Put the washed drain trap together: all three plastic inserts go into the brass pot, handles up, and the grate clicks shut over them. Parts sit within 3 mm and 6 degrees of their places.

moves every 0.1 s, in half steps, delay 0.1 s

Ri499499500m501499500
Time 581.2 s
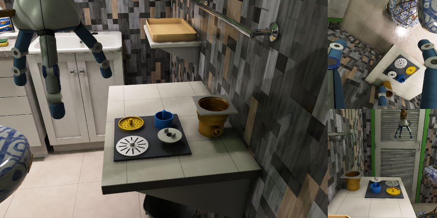C530 R459544346499600500475500597142t500418647i571541647m429541647e381480366

Ri493496501m507496501
Ri477487506m523487506
Ri474485506m526485506
Ri474485503m526485503
Ri474485500m526485500
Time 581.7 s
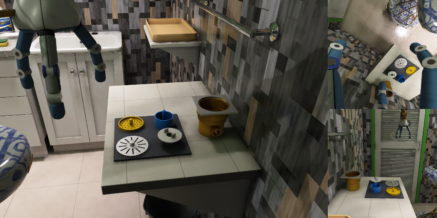C530 R459544346499600500475500597121t500418647i554531651m446531651e381480366

Ri480489498m520489498
Ri484491496m516491496
Ri490494496m510494496
Ri493496496m507496496
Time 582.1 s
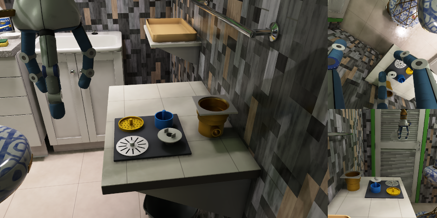C530 R459544346499600500475500597081t500418647i528516651m472516651e381480366

hold
hold
hold
B501500500
B507502500
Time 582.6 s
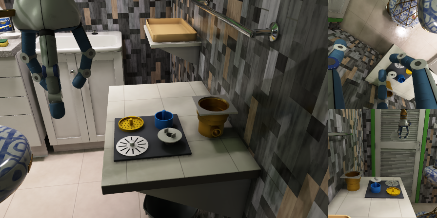C530 R459544346499600500475500597071t500418647i521512647m479512647e381480366

B516505500
B526508500
B533510500
B537511500
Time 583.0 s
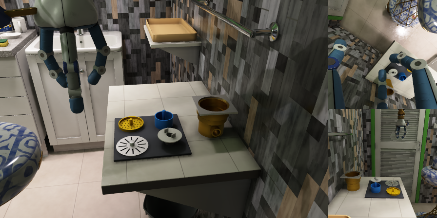C530 R466544350499600500475500597071t500418647i521512647m479512647e387480370

B537511500
B532509500
B524507500
B514504500
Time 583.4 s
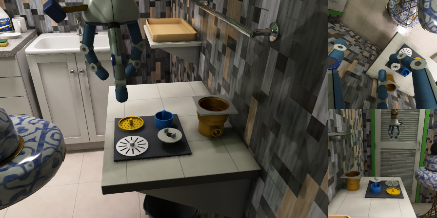C530 R480545358499600500475500597071t500418647i521512647m479512647e400480378

hold
hold
hold
hold
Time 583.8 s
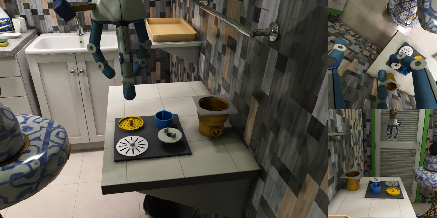C530 R482544359499600500475500597071t500418647i521512647m479512647e404480380

hold
hold
R502510514500506500500
R506522532502514499500
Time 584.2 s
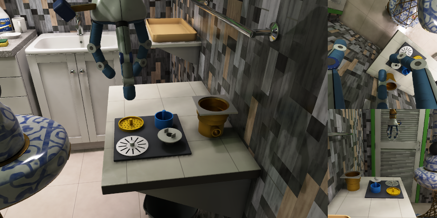C530 R482545359499600500476500597071t500418647i521512647m479512647e404480380

R510532550503524501500
R511540563503530501500
R513544571504532500500
R513542571504534500500
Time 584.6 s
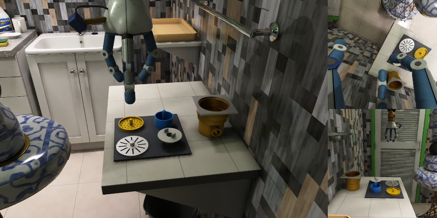C530 R484552371499600501494499600071t500418647i521512647m479512647e404481381

R511540567504536500500
R512540565504536498500
R511538563504536498500
R511536561504536498500
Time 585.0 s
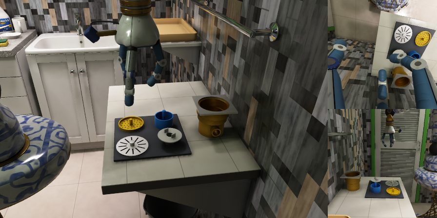C530 R487561386500600504521496598071t500418647i521512647m479512647e407481384

R511536561505534497500
R510536559505534497500
R510534559504534498500
R512536559504536498500
